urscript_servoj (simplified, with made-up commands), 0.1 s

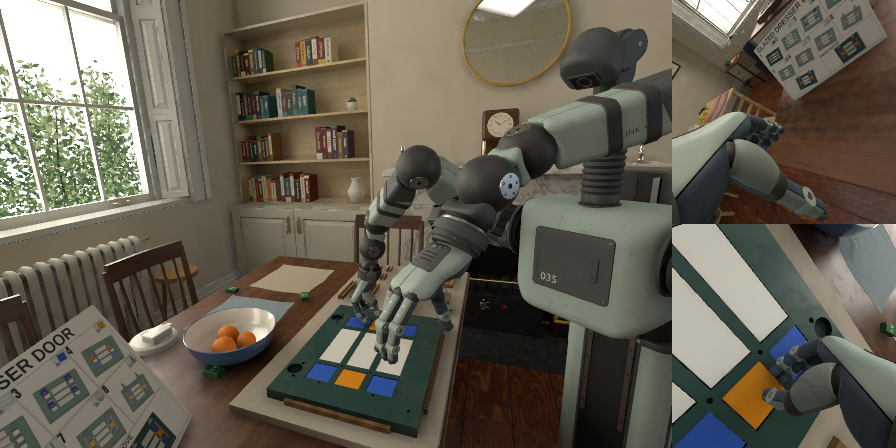R joints 126 -6 -54 125 -41 -6 26, 342 -382 60, -32 36 -88, 56 -67 -48, 13, tips 13 27 105, 20 53 105, 5 52 105, -8 34 55. L joints 157 0 30 95 29 -25 3, 553 72 303, 0 0 -100, -100 0 0, 81, tips 13 10 103, 18 -89 104, 3 -89 105, -11 -90 102. Torso joints 643. Base. Camera 802 386 539, -42 -88 -23, -90 44 -6
right: servoj([2.1915, -0.0961, -0.9378, 2.1814, -0.7121, -0.0979, 0.4548])
right: rq_move(213)
right: set_thumb([0.013, 0.027, 0.105])
right: set_index([0.020, 0.053, 0.105])
right: set_middle([0.005, 0.052, 0.105])
right: set_ring([-0.008, 0.034, 0.055])
left: servoj([2.7392, 0.0012, 0.5297, 1.6629, 0.5069, -0.4423, 0.0503])
left: rq_move(0)
left: set_thumb([0.013, 0.010, 0.103])
left: set_index([0.018, -0.089, 0.104])
left: set_middle([0.003, -0.089, 0.105])
left: set_ring([-0.011, -0.090, 0.102])
set_torso([0.643])
set_base([0.000, 0.000, 0.0000])

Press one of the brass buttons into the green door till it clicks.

right: servoj([2.1985, -0.0931, -0.9447, 2.1728, -0.7096, -0.0938, 0.4541])
right: set_index([0.020, 0.052, 0.105])
right: set_middle([0.005, 0.053, 0.105])
set_base([0.000, 0.000, -0.0001])
